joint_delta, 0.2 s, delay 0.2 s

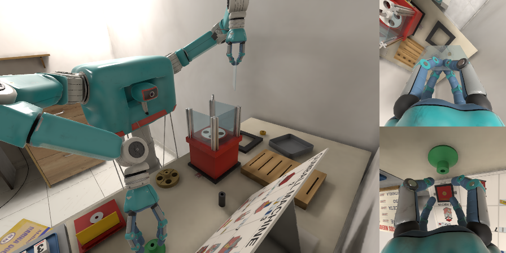R joints 88 65 -111 113 -135 65 -108, 513 -362 69, 52 -32 -79, 85 31 43, 47, tips 0 -30 123, 31 0 123, 0 30 123, -30 0 123. L joints 108 68 -72 95 -64 106 -141, 430 255 385, 0 0 -100, -96 28 0, 2, tips 0 8 122, 8 0 122, 0 -7 122, -7 0 122. Torso joints 491. Base. Camera 760 -479 484, -57 69 -45, 79 61 -7

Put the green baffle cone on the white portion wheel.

R487492499492488496508501i500500500m500500500r500500500 L500499500499500500500498t500487491i472493476m500530474r525493480
